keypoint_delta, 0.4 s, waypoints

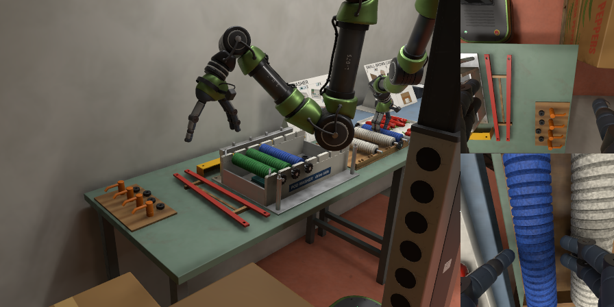R 722 668 1897, 0 100 0, -76 0 -65, 53, tips 0 -35 146, 12 35 146, -12 34 146. L -48 375 1053, 0 100 0, -81 0 -59, 126, tips 0 75 145, 12 -74 147, -12 -74 147. Base. Camera 719, 0 39 92, 100 0 0

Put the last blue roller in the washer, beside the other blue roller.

R500510499496500498503500504t500500500i500500500m500500500 L500500500 B500500500
